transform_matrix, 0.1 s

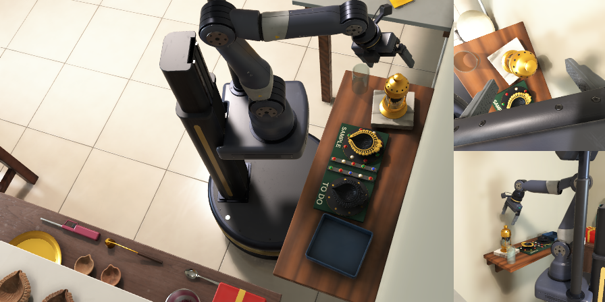R 418 11 255, 46 1 -89, 83 -35 43, 110. Camera 280 -880 1514, -21 43 -88, 98 9 -19
matrix: 0.303 0.834 0.461 0.418 0.938 -0.347 0.012 0.011 0.170 0.429 -0.887 0.255; gripper: 0.110

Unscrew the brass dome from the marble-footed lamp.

matrix: 0.657 0.631 0.412 0.411 0.694 -0.720 -0.003 0.004 0.295 0.288 -0.911 0.247
